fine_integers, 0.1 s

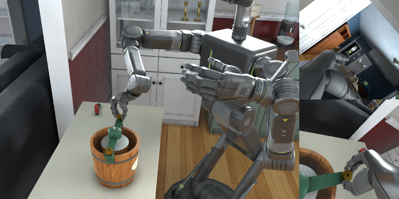R 471 -188 239, 0 0 -100, 24 -97 0, 22, tips 13 28 124, 24 66 125, 6 64 125, -10 43 56, -22 42 51. L 503 303 680, 25 -96 16, -96 -27 -11, 96, tips 15 12 123, 21 -106 124, 4 -106 125, -13 -107 122, -28 -104 102. Base. Camera 990 786 964, -49 -71 -50, -83 55 4
47081,-18835,23895,-31159,-3757,-68,2155,1324,2844,12386,2362,6559,12488,568,6438,12509,-1037,4266,5622,-2191,4185,5134,50332,30277,68041,12218,-10566,15644,9600,1503,1196,12309,2111,-10566,12424,398,-10619,12530,-1255,-10690,12154,-2815,-10437,10222,0,0,0

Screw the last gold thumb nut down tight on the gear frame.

47273,-18748,24011,-31318,2396,-61,687,1657,3932,12109,2303,6176,12396,575,6140,12410,-1057,4295,5599,-2136,4144,5166,50401,30369,67891,12232,-10566,15624,9600,1500,1194,12310,2112,-10562,12425,398,-10616,12531,-1257,-10691,12154,-2816,-10435,10223,9,8,0
